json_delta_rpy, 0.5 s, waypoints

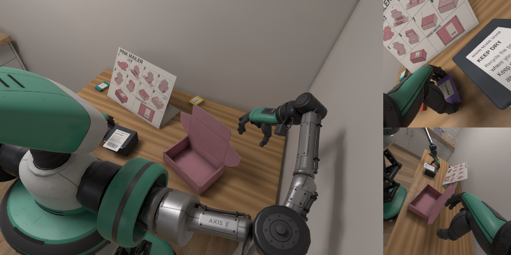R 379 -417 366, -1 1 -100, 37 93 1, 62, tips 15 8 124, 24 85 125, 6 85 125, -10 40 66, -22 39 59. L 428 279 14, 1 0 -100, -99 16 -1, 76, tips 15 -2 124, 21 -92 125, 4 -93 125, -12 -93 121, -27 -88 109. Base. Camera -160 -376 937, 64 20 -74, 37 -93 6

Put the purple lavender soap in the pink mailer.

{"right": {"position": {"x": 0.2, "y": 0.2, "z": 0.0}, "thumb": {"thumb_x": 0.1, "thumb_y": -0.5, "thumb_z": -0.1}, "middle": {"middle_x": 0.0, "middle_y": 0.1, "middle_z": 0.0}, "little": {"little_x": 0.6, "little_y": 0.0, "little_z": -0.1}}, "left": {"position": {"x": 0.4, "y": -1.7, "z": 34.9}, "rotation": {"roll": 0.0, "pitch": 0.2, "yaw": 0.0}, "grip": 0.63, "thumb": {"thumb_x": 0.1, "thumb_y": -13.5, "thumb_z": 0.4}, "index": {"index_x": -0.1, "index_y": 7.5, "index_z": 1.1}, "middle": {"middle_x": 0.0, "middle_y": 4.8, "middle_z": 0.1}, "ring": {"ring_x": 0.0, "ring_y": 1.7, "ring_z": 0.1}, "little": {"little_x": 0.1, "little_y": 0.7, "little_z": 0.0}}}
